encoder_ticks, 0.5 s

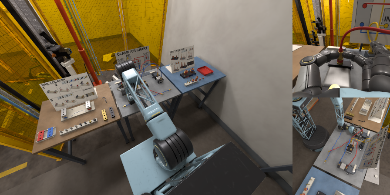R joints -1 72 -5 100 -2 -82 96, 933 -25 87, 100 3 1, 3 -100 -1, 6, tips 0 -17 158, 30 95 176, 0 12 161, -30 95 176. Torso joints 633. Camera 7 166 929, 56 -31 -77, -49 -87 0
2032,2870,1985,3183,2023,1110,3139,6,0,-17,158,30,95,176,0,12,161,-30,95,176,633

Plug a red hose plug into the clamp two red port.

2033,2871,1985,3181,2023,1110,3138,17,0,-24,158,30,100,174,0,20,161,-30,100,173,633
